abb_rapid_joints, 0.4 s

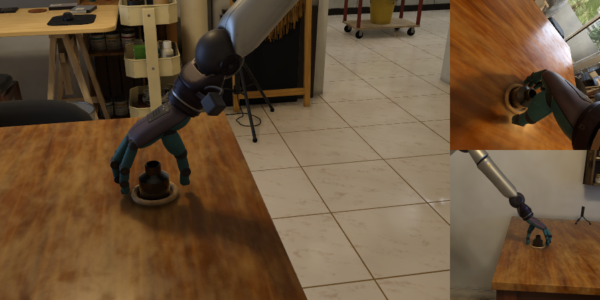R joints -33 63 10 74 -34 7 18, 567 438 825, 5 -3 -100, 68 74 1, 83, tips 15 -2 124, 21 96 126, 4 96 126, -12 96 121, -28 95 107. Torso joints 707. Camera 31 962 1227, 54 -73 -42, -81 -59 -2
MoveAbsJ [-33.1,62.8,10.1,73.8,-33.8,7.2,18.4], vmax, fine, tool0;
g_MoveTo 83.1;
Set_thumb [14.6,-2.5,124.0];
Set_index [21.2,95.6,125.6];
Set_middle [3.7,95.6,125.7];
Set_ring [-12.4,95.6,121.4];
Set_little [-27.7,94.8,107.1];
Set_torso [707.3];

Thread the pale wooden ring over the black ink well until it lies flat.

MoveAbsJ [-29.2,52.7,15.7,78.5,-32.6,13.9,15.4], vmax, fine, tool0;
g_MoveTo 83.5;
Set_thumb [14.8,-3.0,124.0];
Set_index [21.1,95.9,125.5];
Set_middle [3.7,95.8,125.7];
Set_ring [-12.4,95.8,121.4];
Set_little [-28.0,96.9,106.8];
